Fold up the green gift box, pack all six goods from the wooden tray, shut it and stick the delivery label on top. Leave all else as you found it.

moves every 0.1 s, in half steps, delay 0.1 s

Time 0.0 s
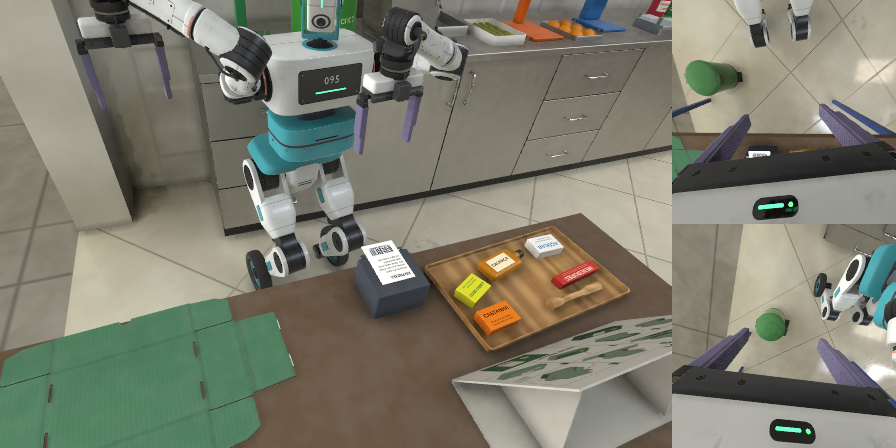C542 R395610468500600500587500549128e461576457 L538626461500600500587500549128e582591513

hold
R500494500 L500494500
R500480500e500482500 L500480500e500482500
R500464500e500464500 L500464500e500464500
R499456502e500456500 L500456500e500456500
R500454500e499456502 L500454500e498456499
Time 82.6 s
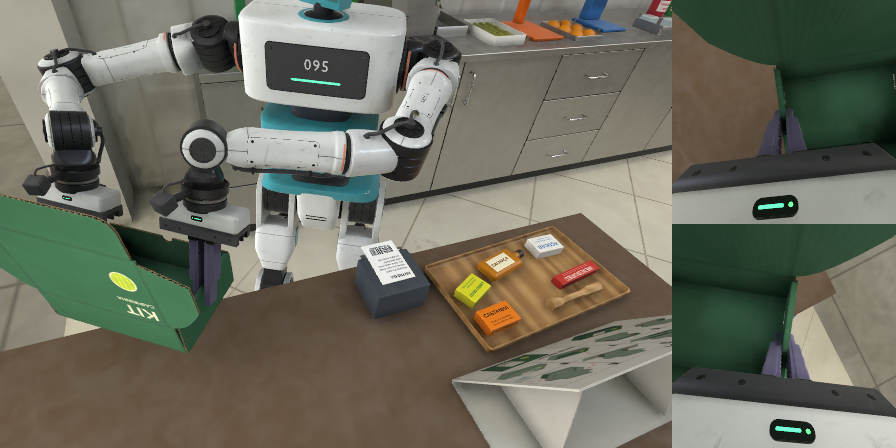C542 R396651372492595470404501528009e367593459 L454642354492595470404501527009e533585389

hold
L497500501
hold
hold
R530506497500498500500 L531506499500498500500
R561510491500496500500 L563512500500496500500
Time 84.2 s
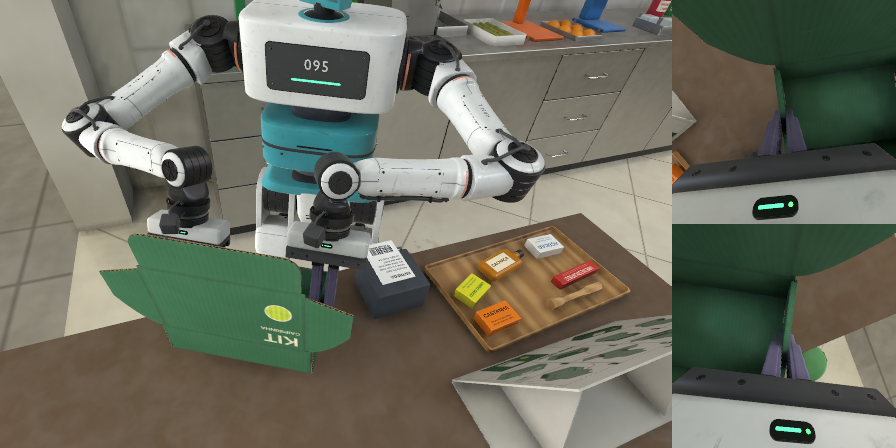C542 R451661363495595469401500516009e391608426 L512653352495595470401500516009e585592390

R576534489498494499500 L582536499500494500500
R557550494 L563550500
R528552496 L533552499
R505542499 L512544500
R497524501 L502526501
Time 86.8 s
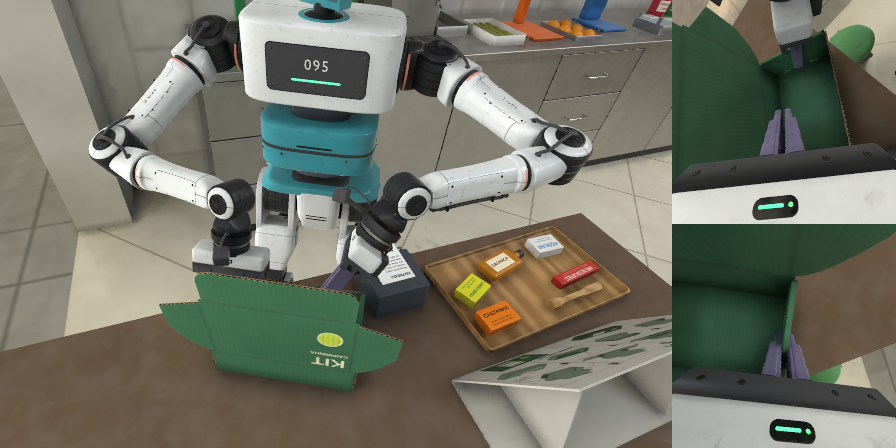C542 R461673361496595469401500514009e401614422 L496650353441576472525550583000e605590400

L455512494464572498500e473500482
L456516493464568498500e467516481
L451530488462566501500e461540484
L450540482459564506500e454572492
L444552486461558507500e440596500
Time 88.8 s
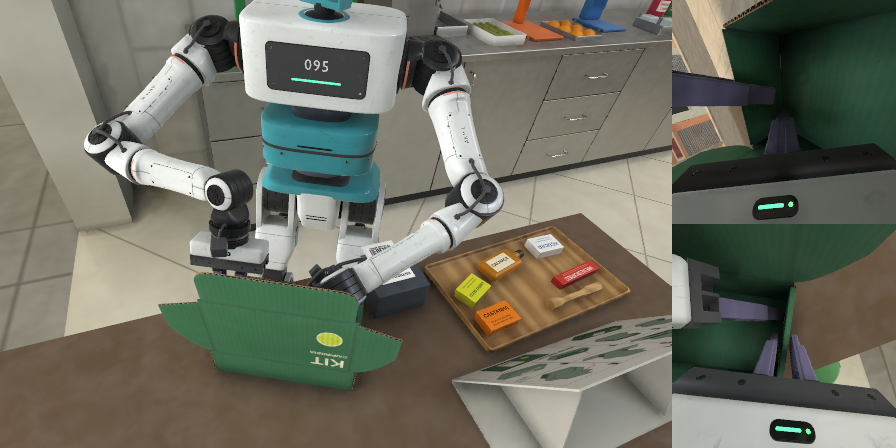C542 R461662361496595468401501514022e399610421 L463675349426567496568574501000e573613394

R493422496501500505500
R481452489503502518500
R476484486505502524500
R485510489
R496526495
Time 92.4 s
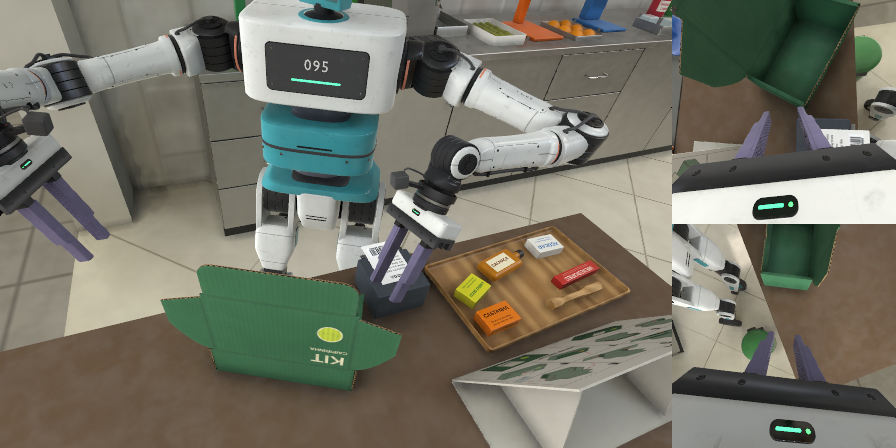C542 R411623364536593499485505401037e377586435 L540647369468589467449513585055e630588430

L616512547513482498506
L616514547513482498500
L615514549512484500505
L616516547510484499500e505444603
L610520546511484497500e497458584
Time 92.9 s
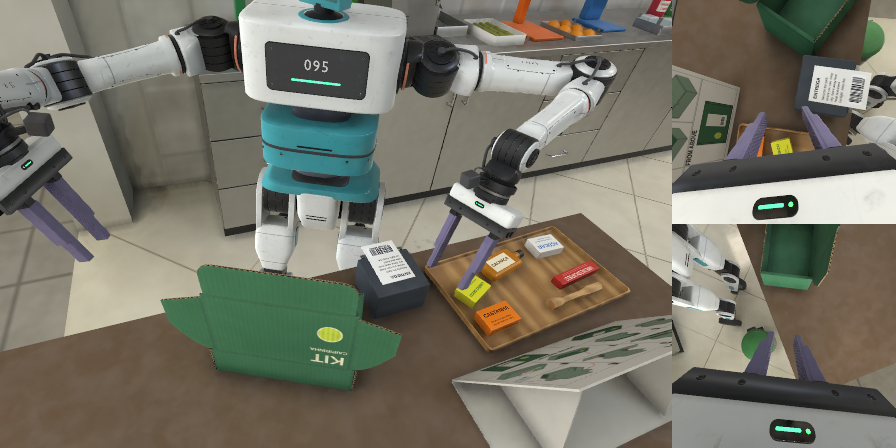C542 R411623364536593499485505401037e377587435 L573651382473592472435504576066e637571461

L580530533510486499500
L551540520505492499500
L527530509503496499500
L511512504503498499503
hold
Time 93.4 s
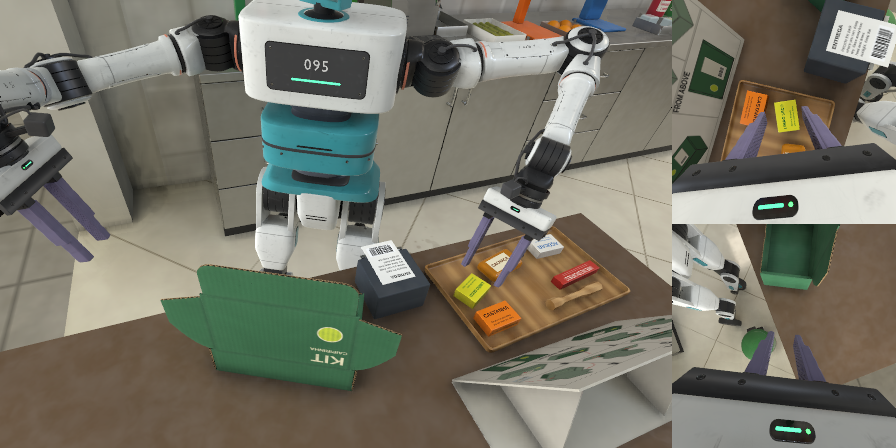C542 R411624364536593499484505401037e377586435 L589658389476594475429500570066e637567468

hold
hold
hold
hold
L500536500
L499570502
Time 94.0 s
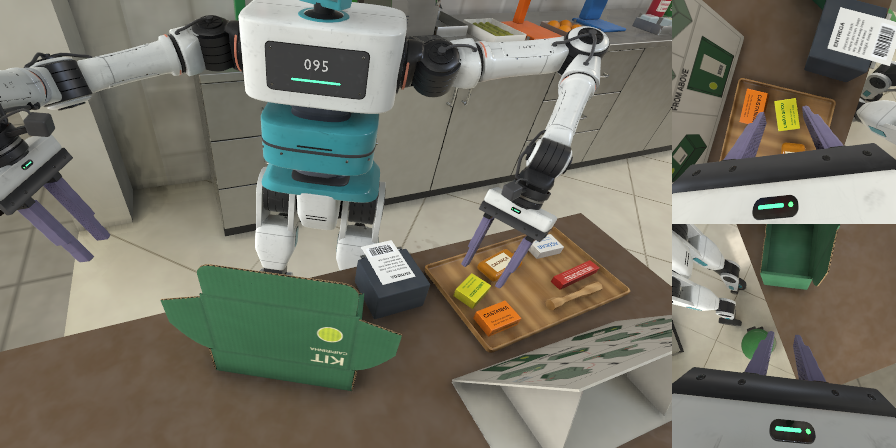C542 R411623364536593499485505401037e377586435 L589661389477594476429500570069e637568466

L499572502
L502556501
L502532501
L500510500
hold
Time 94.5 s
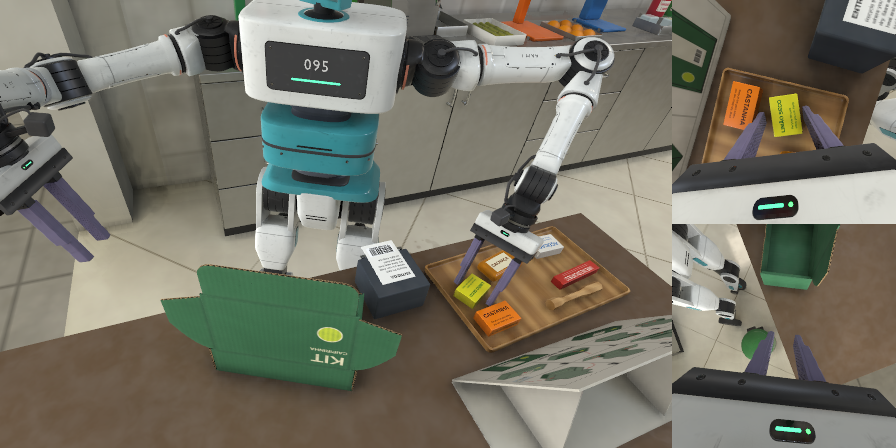C542 R411623364536593499485505401037e377586435 L590674389476594476429500570069e637571461

L500498500498500499460
L500500500498500499460
L500500500500500500460
L500500500502500501460
L500500500500500500490
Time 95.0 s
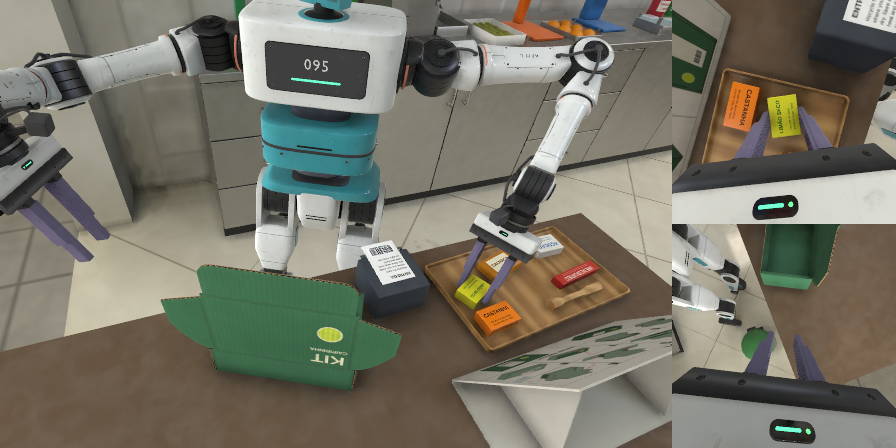C542 R411624364536593499485505401037e377586435 L589674389477594476429501570049e637571461

L500500500500500500490
L500496500500500500490
L500472500
L500446500
L500438500
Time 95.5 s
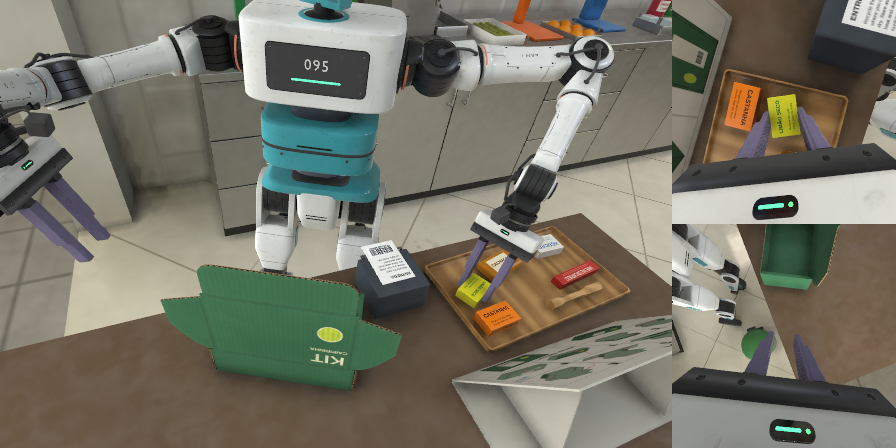C542 R411624364536593499485505401037e377586435 L589670389477594475429501570048e637569464

L500444500
L500466500
L500486500
hold
L500498500
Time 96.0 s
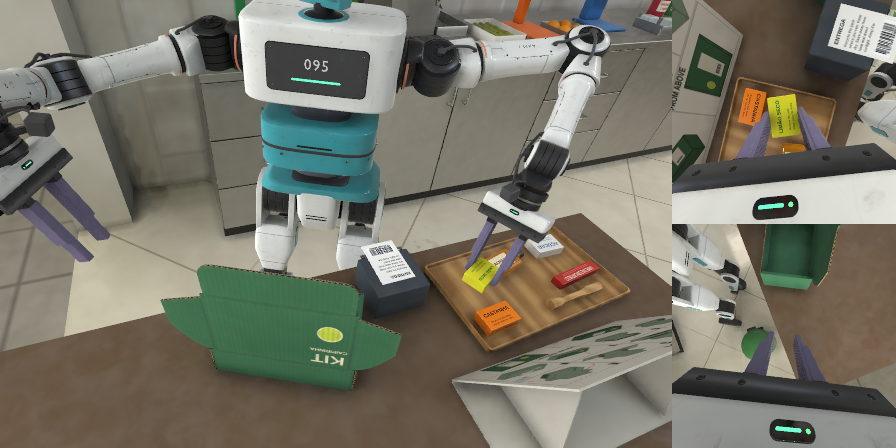C542 R411624364536593499485505401037e377586435 L590659389477594476429501570048e637567467

hold
hold
L473476491500496500500
L442454480500490500500
L412464472501486498500
L390486466500484500500
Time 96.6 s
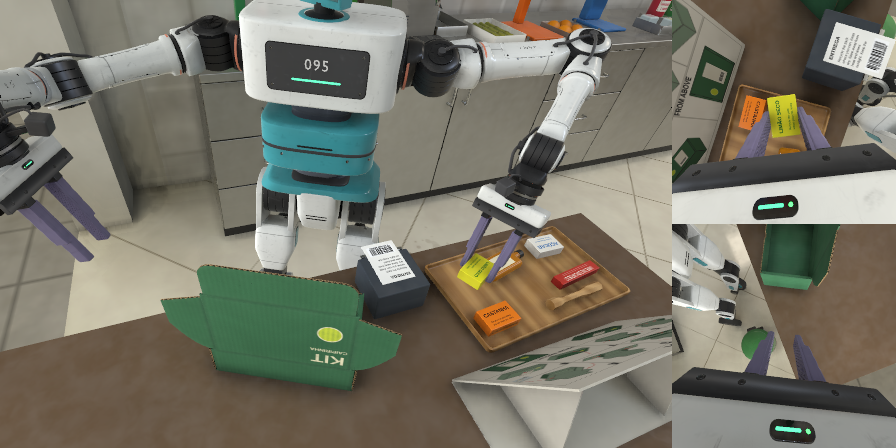C542 R411623364536593499485505401037e377586435 L581653387478594475425501566048e637571460

L382496461499482502500
L382498461499480502500
L381496463499480502500e447572358
L381496463500480500500e426564357
L382496461500480500500e408556365
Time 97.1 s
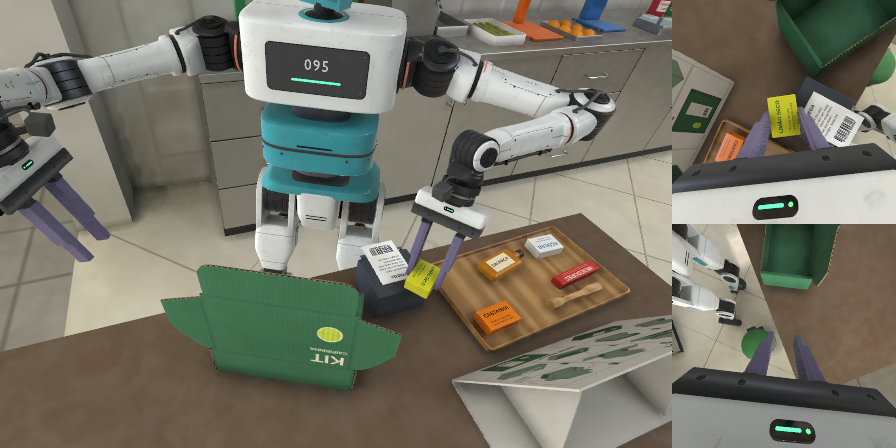C542 R411624364536593499484505401037e377586435 L548652376483594471415501552048e625591422

L380500464499480502500
L380500464499480502500
L380498464499482502500
L380500464499482502500
L380500464497482501500
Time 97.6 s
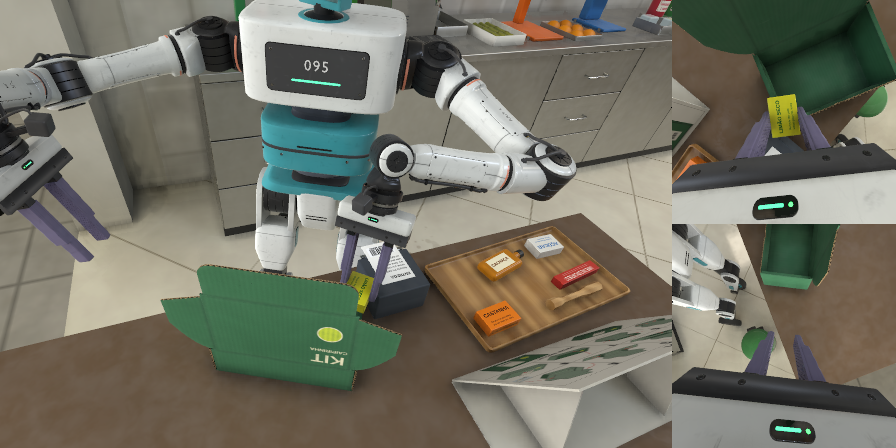C542 R411624364536593499484505401037e377587435 L515652366489594469406500535048e592601395

L380500464497482501500
L382502464499482502500
L387516464499482502500
L396536467499484502500
L429568475
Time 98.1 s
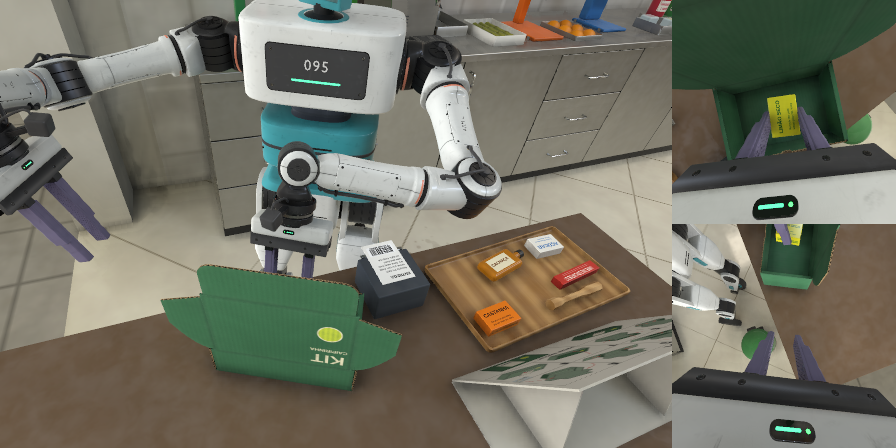C542 R411624364536593499484505401037e377587435 L483654357496594468401501517048e556602388

L463594483498498503500
L488590493
L498566499499502502514
L500534500500502500510
L500510500
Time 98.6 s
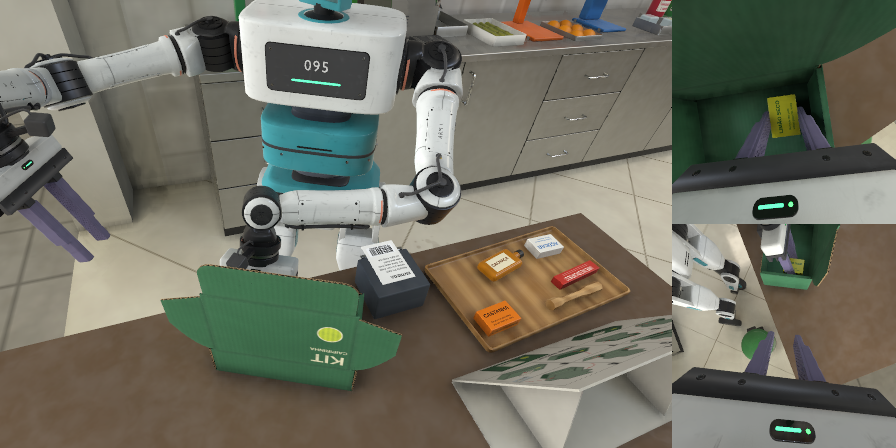C542 R411624364536593499485505401037e377587435 L475674354496594467401501515048e551610392

hold
hold
hold
hold
hold
L500450500
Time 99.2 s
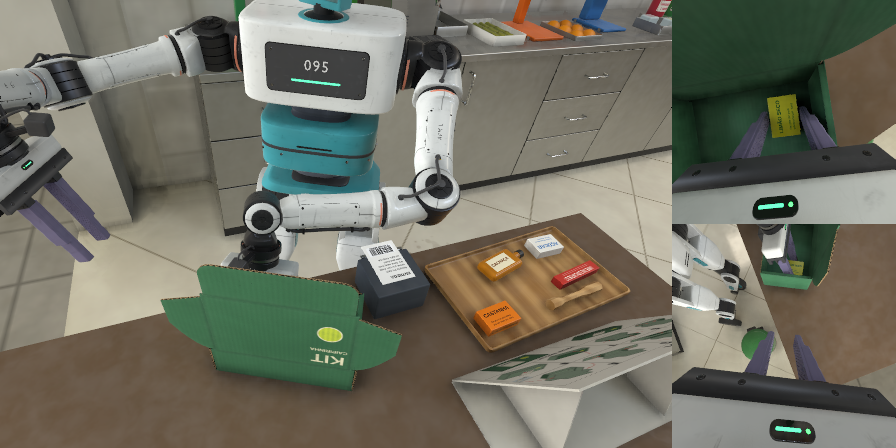C542 R411624364536593499485505401037e377587435 L475675354496594467401501515058e551610392

L505400503
L524388507500506500500
L550408510500512500500
L585446513500520500500
L612482514503526499500
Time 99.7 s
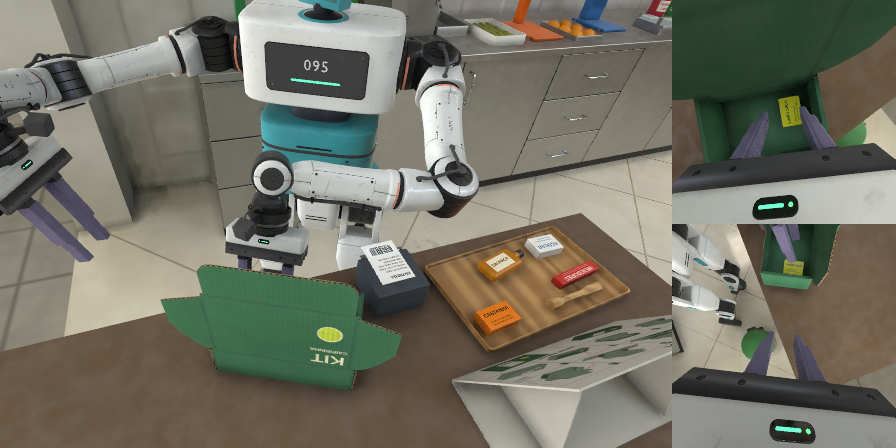C542 R411624364536593499485505401037e377587435 L483651356493594466402500521058e565601388

L624500517503528499500
L625502520501530498500
L625502520501530498500
L625502520503530499500
L626502518503530499500
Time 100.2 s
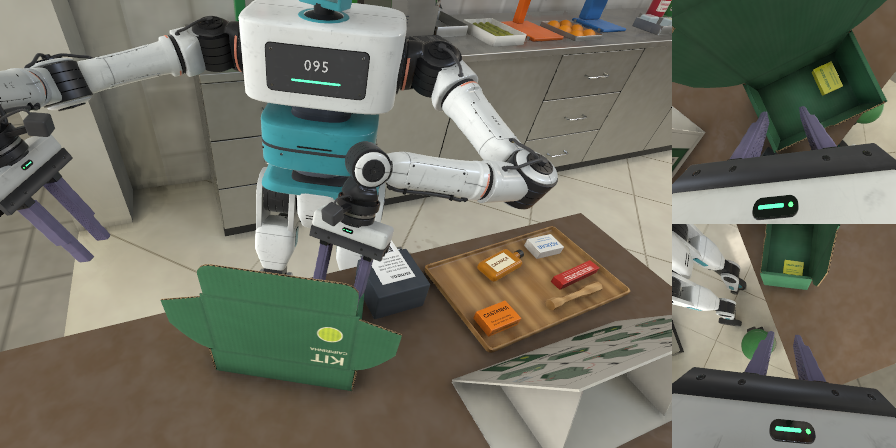C542 R411624364536593499485505401037e377587435 L517650360484594469412500547058e603599401

L626504518501528498503
L623504519501528498500
L623504519501530498500
L623504519500530500500
L626504518500528500500
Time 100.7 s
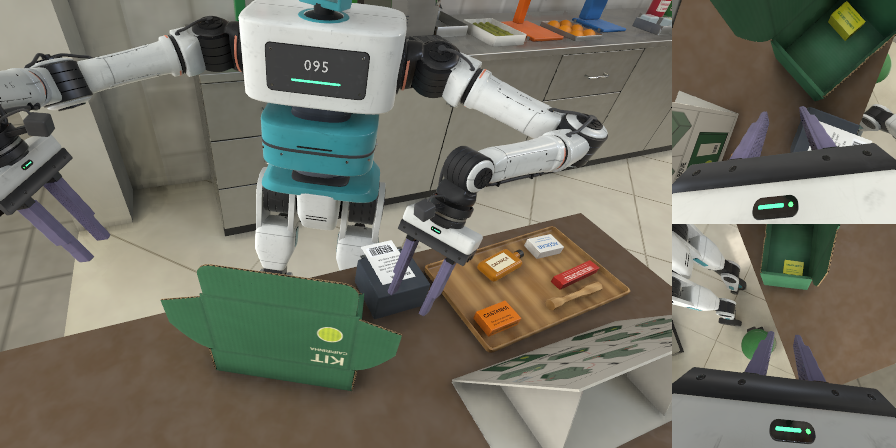C542 R411624364536593499485505401037e377587435 L555651365476594476431501572061e630589429

L626504518501530498500
L623506519501530498500
L623508519500530500500
L619510519500528500500
L590522513501522498500
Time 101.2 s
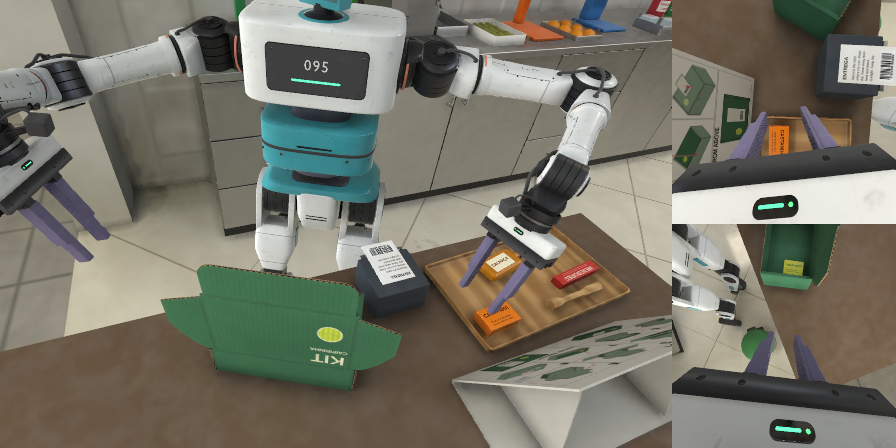C542 R411624364536593499485505401037e377587435 L587653369470594482451501587061e637577450

L557536510501514498500
L527528504501508498500
L511512502
L503504499
hold
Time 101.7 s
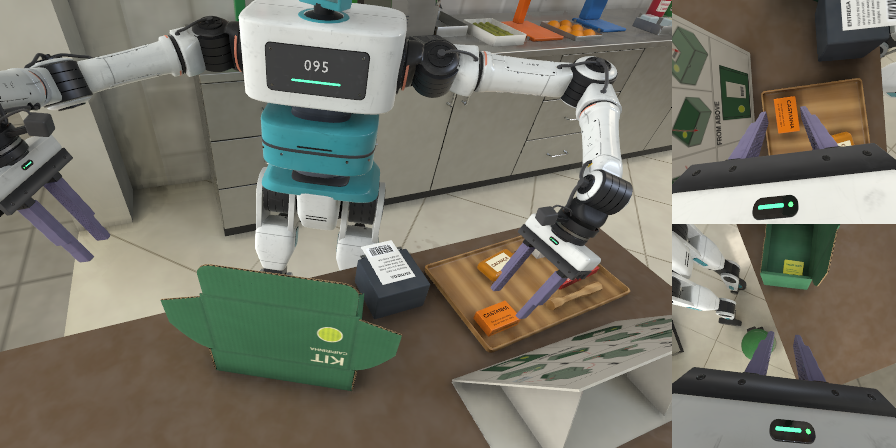C542 R411624364536593499484505401037e377587435 L598658371469594486459500591061e637577451

L500500500
hold
L500504500
L500536500
L502566501500502500500
L502570501
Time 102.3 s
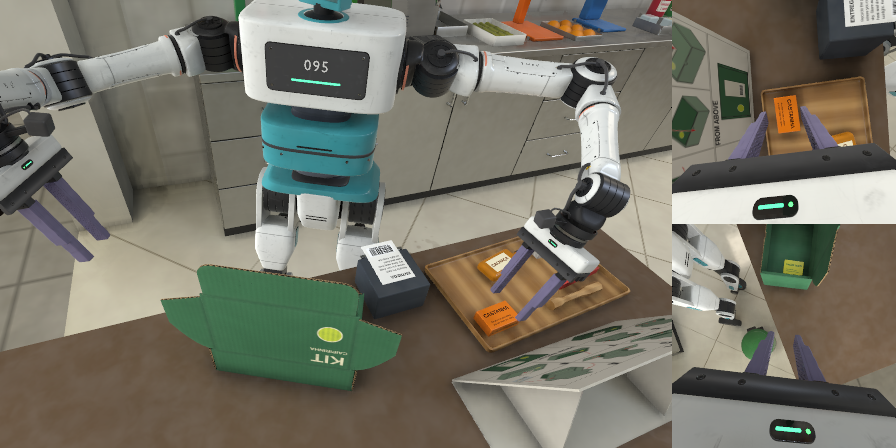C542 R411623364536593499485505401037e377587435 L598664371469594486459500591061e637578449

L502556501
L499532502
L500510500
hold
L500500500500500500460
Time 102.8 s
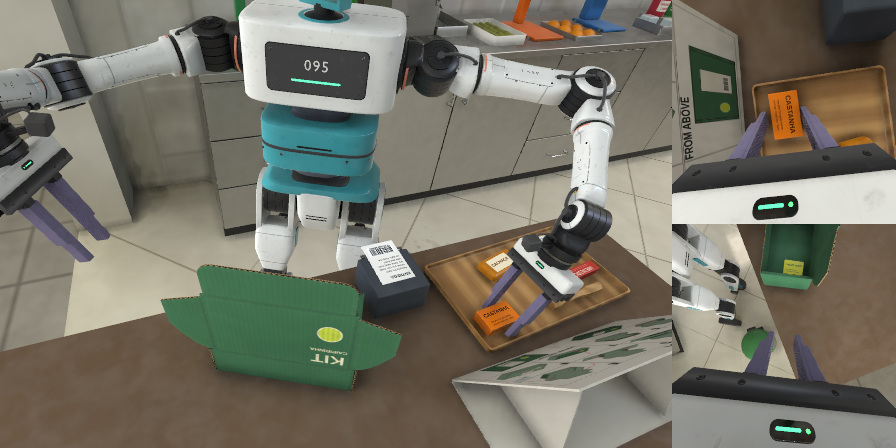C542 R411624364536593499485505401037e377587435 L598674371469594486460500592061e636581447

L500500500500500500460
L500500500500500500460
L500500500500500500460
L500494500500500500490
L500472500500500500490
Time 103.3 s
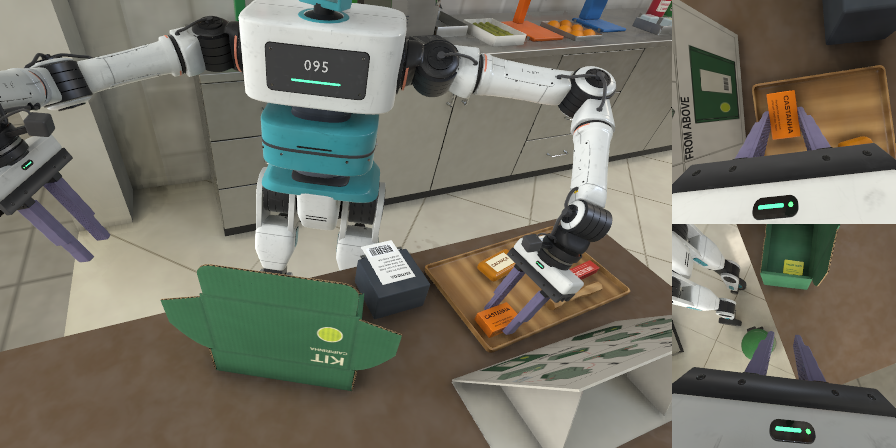C542 R411624364536593499485505401037e377587435 L598674371469594486460500592048e636580447

L500446500500500500490
L500438500
L500444500500500500500
L500464500
L500484500
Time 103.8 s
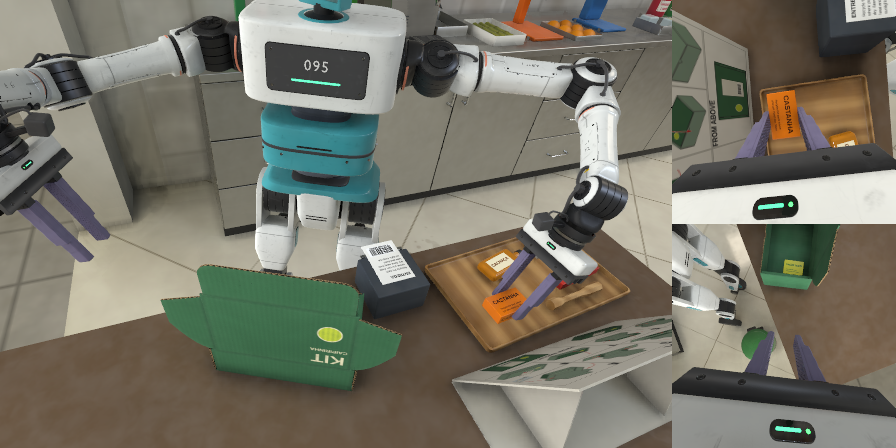C542 R411624364536593499485505401037e377587435 L598660371470594486460501592048e637577451

hold
hold
hold
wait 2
L471474495500492500500
L437452489500482500500
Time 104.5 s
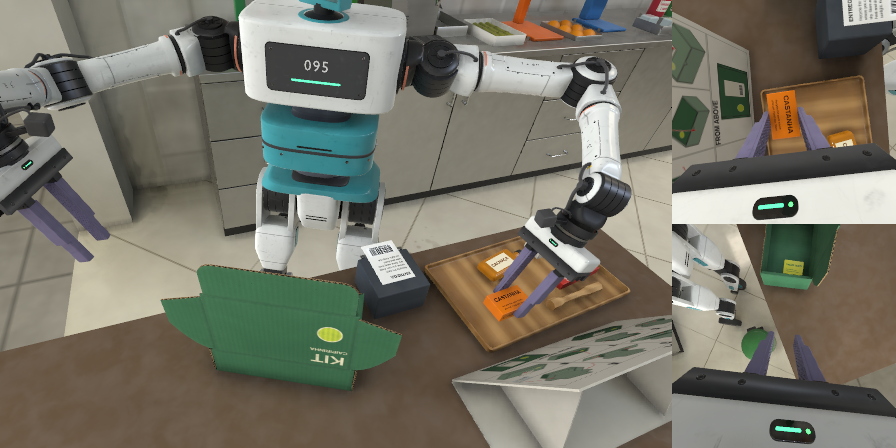C542 R411623364536593499485505401037e377587435 L596657371469594485457500591048e637577451

L405464484500474500500
L383486478500470500500
L375496476500466500500e484538428
L373496475499464502500
L372496476499466502500
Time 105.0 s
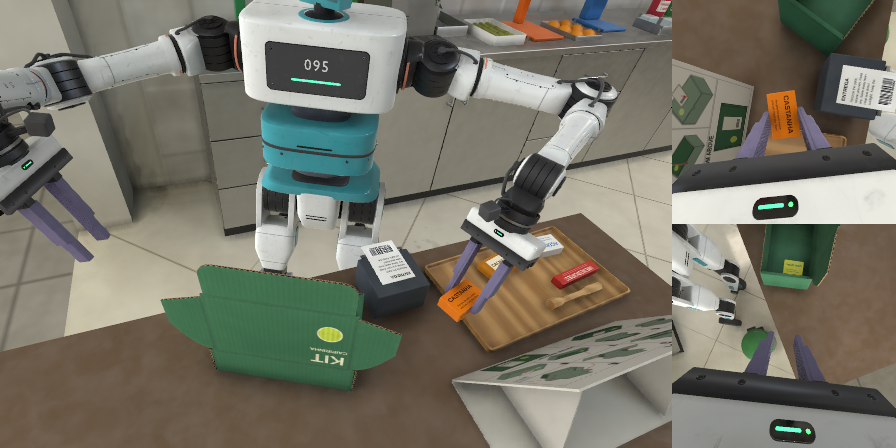C542 R411623364536593499485505401037e377586435 L564652365476594477433501574048e632585435

L374498477501466503500
L375498476499464502500
L376498478500464500500e410538389
L374498477500464500500e395530395
L374498477499466502500e383524406
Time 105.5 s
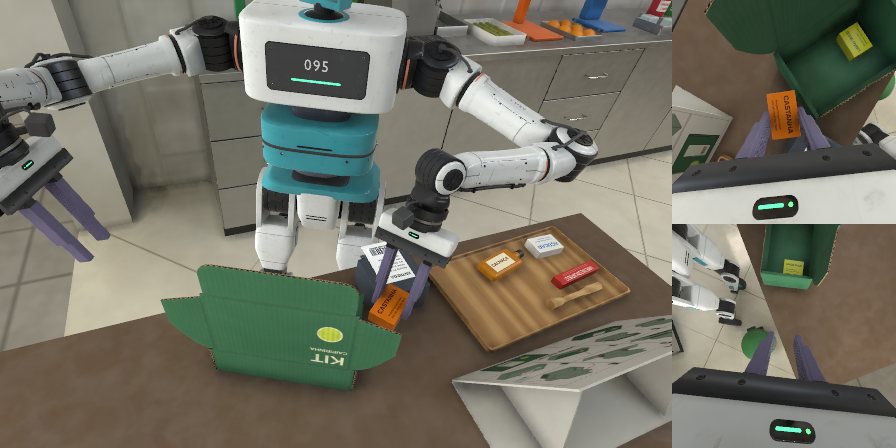C542 R411623364536593499484505401037e377586435 L526652359486594470411501545048e609597405

L375500480499466502500e371522420
L376500478499466502500
L379512478499466502500
L390530478499470502500
L429566482497482501500
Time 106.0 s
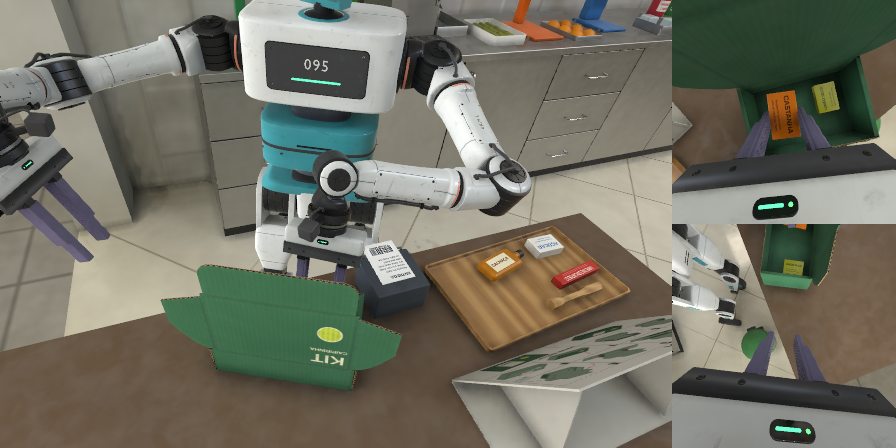C542 R411624364536593499484505401037e377586435 L496655353495594467402501518048e572603389

L471598486499494502500
L493592492
L499566497499500502514
L502536501500500500510
L502512501
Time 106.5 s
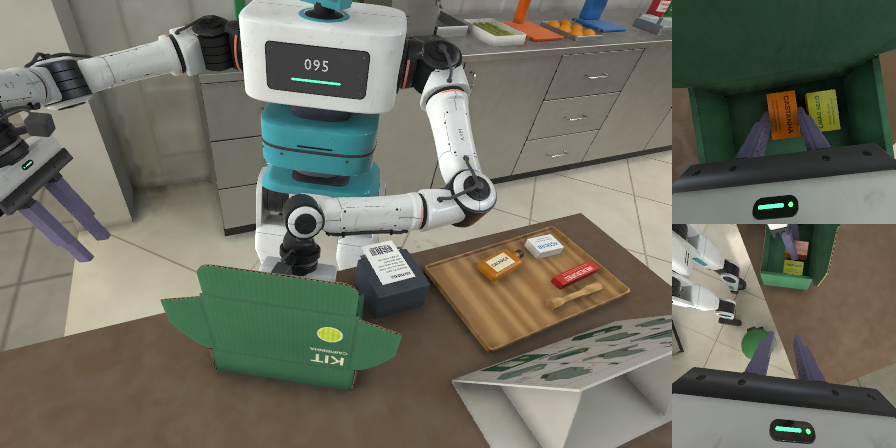C542 R411624364536593499485505401037e377586435 L492675351496594467401501515060e568611392

hold
hold
hold
hold
hold
L499450502
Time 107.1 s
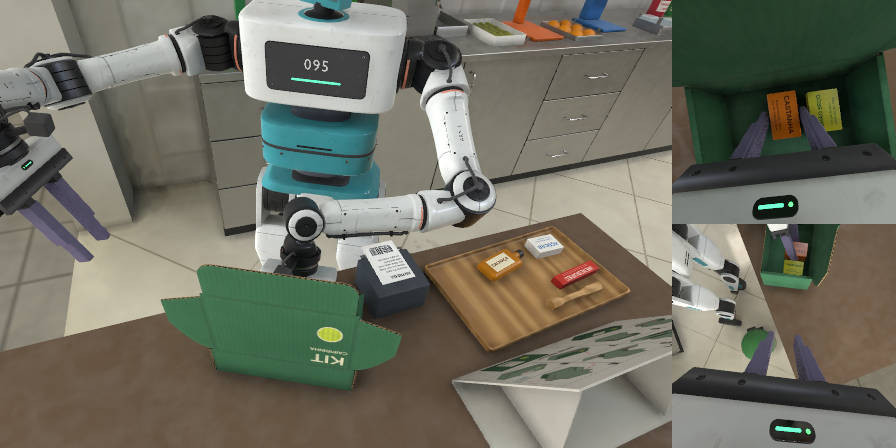C542 R411624364536593499484505401037e377586435 L492674352496594467401501515058e568611392

L504400505
L522388513500492500500
L548406526500482500500
L582446538500470500500
L608482549501458498500e575488514
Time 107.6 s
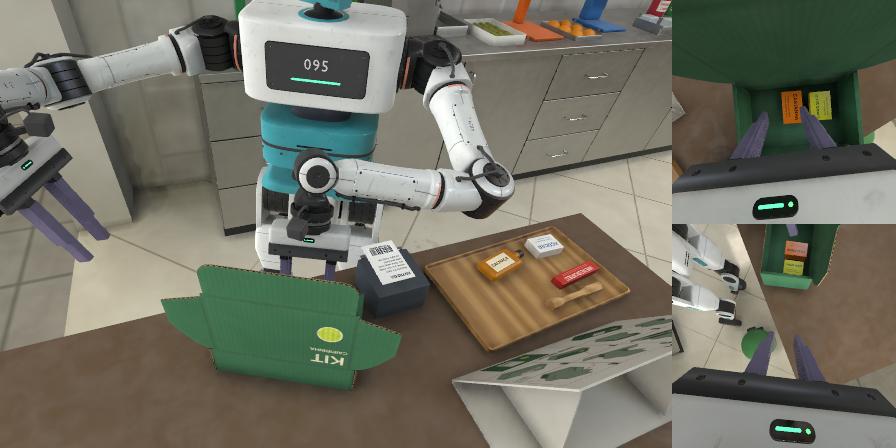C542 R411624364536593499485505401037e377586435 L502651357499594466400500502058e576602390

L621500555501454498500e587470518
L623502556501454498500e591456523
L620502556503454499500e589458531
L619502553503454499500e583464540
L619504546504454498500e583476548
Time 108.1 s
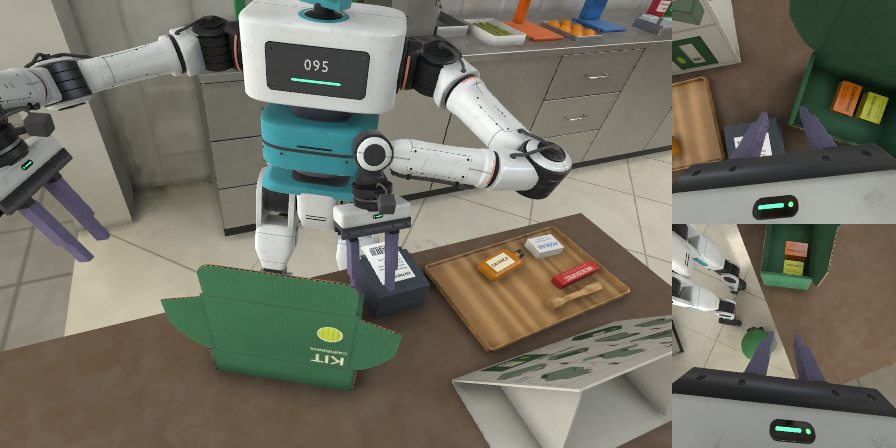C542 R411624364536593499485505401037e377586435 L535650371513594468408499460058e601593398

L618504539504454498500e578486557
L619504530501454498500
L620504521501454498500
L622502518503454499500
L626502518501456498503
